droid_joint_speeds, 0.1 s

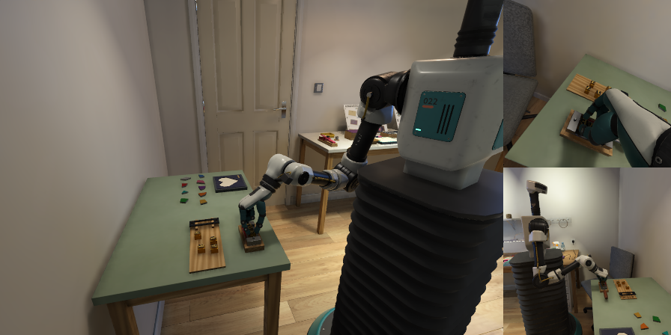R joints -7 16 122 12 -69 32, 422 -266 832, 12 27 -96, 95 -30 3, 3, tips 15 34 124, 16 60 125, 7 45 63, -10 43 56, -22 42 51. Torso joints 353. Camera 721 270 1280, -45 -82 -36, -88 48 0

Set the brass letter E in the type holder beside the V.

[-0.02, -0.02, -0.05, -0.01, 0.06, -0.02, 1.00, 0.000, -0.010, 0.010, 0.000, 0.021, 0.001, 0.000, 0.000, 0.000, 0.000, 0.000, 0.000, 0.009, -0.007, 0.008, 0.000]
